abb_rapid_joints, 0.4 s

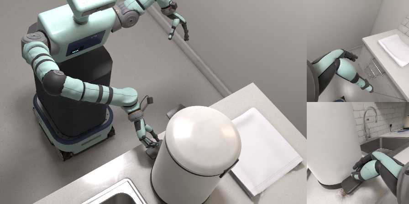R joints 127 40 -105 87 -158 73 -32, 732 -17 85, 68 51 -53, 63 -77 6, 8, tips 13 29 105, 18 49 106, 3 50 105. L joints 26 125 39 122 -112 117 -64, 430 285 240, 63 -37 -68, -12 -92 38, 81, tips 13 10 103, 18 -89 104, 3 -89 105. Torso joints 128. Camera 1195 -600 1420, -38 42 -82, 57 81 15
T_ROB_R: MoveAbsJ [126.6,40.4,-105.1,86.8,-157.9,72.6,-31.8], vmax, fine, tool0;
T_ROB_R: g_MoveTo 7.8;
T_ROB_R: Set_thumb [12.8,29.1,104.6];
T_ROB_R: Set_index [17.8,48.9,105.7];
T_ROB_R: Set_middle [3.5,50.0,105.3];
T_ROB_L: MoveAbsJ [25.8,125.2,39.2,122.0,-111.9,116.6,-63.7], vmax, fine, tool0;
T_ROB_L: g_MoveTo 80.6;
T_ROB_L: Set_thumb [12.7,10.3,103.3];
T_ROB_L: Set_index [17.8,-89.0,104.3];
T_ROB_L: Set_middle [3.4,-89.5,105.3];
Set_torso [127.5];

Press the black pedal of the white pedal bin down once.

T_ROB_R: MoveAbsJ [125.4,36.6,-110.5,84.6,-159.6,69.5,-24.3], vmax, fine, tool0;
T_ROB_R: g_MoveTo 0.0;
T_ROB_R: Set_thumb [12.9,36.7,104.7];
T_ROB_R: Set_index [17.8,41.3,105.7];
T_ROB_R: Set_middle [3.5,42.2,105.3];
T_ROB_L: MoveAbsJ [25.7,125.4,39.2,121.6,-111.8,116.5,-63.9], vmax, fine, tool0;
Set_torso [126.4];
